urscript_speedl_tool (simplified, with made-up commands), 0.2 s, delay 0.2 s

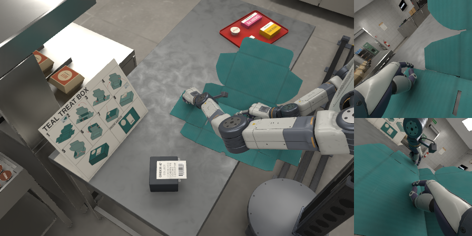R 330 1178 825, -22 96 15, -78 -27 57, 0, tips 33 78 95, 32 112 121, 5 40 64, -10 37 59, -22 37 54. L 75 1177 934, -9 98 19, 42 21 -88, 0, tips 33 -78 95, 31 -113 120, 6 -40 64, -10 -37 59, -22 -37 55. Base. Camera 2010, 0 81 58, 100 0 0

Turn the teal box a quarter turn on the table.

right: speedl(in_tool([-0.063, 0.009, 0.001, 0.04, 0.10, -0.49]), a=5)
right: rq_move(255)
right: set_thumb([0.000, 0.000, 0.000])
right: set_index([-0.003, -0.001, -0.005])
right: set_middle([0.000, 0.000, 0.000])
right: set_ring([0.000, 0.000, 0.000])
right: set_little([0.000, 0.000, 0.000])
left: speedl(in_tool([-0.074, 0.062, -0.016, 0.00, -0.02, 0.02]), a=5)
left: rq_move(254)
left: set_thumb([0.000, 0.000, 0.000])
left: set_index([-0.002, 0.009, 0.003])
left: set_middle([0.000, 0.000, 0.000])
left: set_ring([0.000, 0.000, 0.000])
left: set_little([0.000, 0.000, 0.000])
set_base([0.000, 0.000, 0.00])
